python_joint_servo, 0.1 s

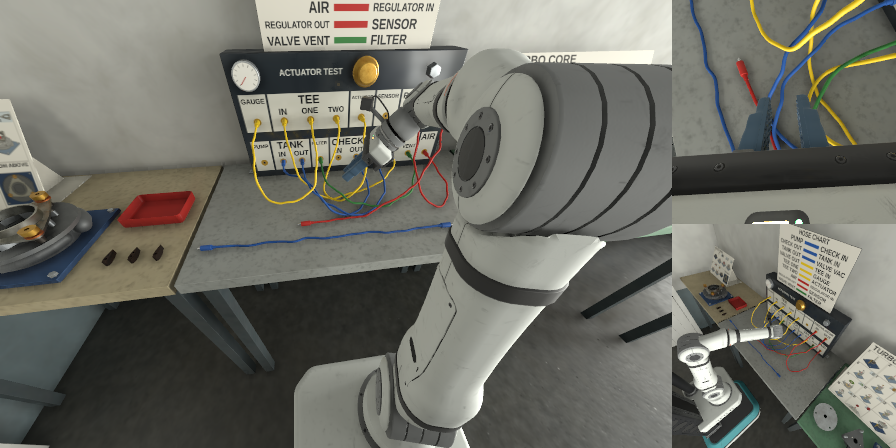R joints 15 3 104 43 77 -101, 510 35 973, 18 64 -75, 96 -27 0, 23. Torso joints 243. Base. Camera 5 138 1278, 72 -10 -69, -14 -99 0
arm.servo_j([0.258, 0.053, 1.811, 0.754, 1.345, -1.756])
arm.gripper.move(0.023)
torso.move(0.243)
base.move(0.000, 0.000, 0.000)

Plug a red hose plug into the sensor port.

arm.servo_j([0.179, 0.061, 1.860, 0.765, 1.366, -1.860])
